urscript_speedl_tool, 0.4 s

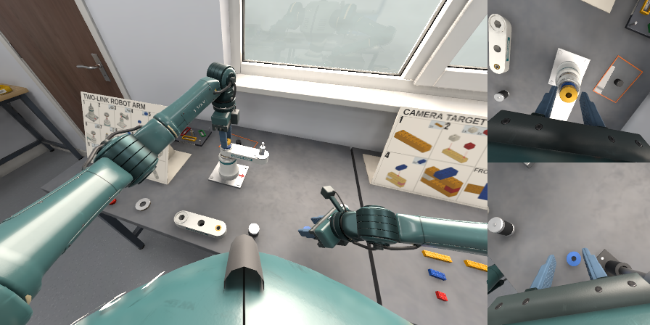R 199 505 230, -28 88 39, 79 -2 61, 51. L -61 368 480, -1 100 1, 20 -1 98, 44. Base. Head 0 45. Camera 552, 0 71 71, 100 0 0

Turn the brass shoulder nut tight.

speedl(in_tool([0.000, 0.000, 0.000, 0.00, 0.00, 0.00]), a=5) # right
rq_move(138) # right
speedl(in_tool([0.000, 0.001, 0.000, 0.02, -0.02, -1.01]), a=5) # left
rq_move(154) # left
set_base([0.000, 0.000, 0.000])
set_head([0.00, 0.00])
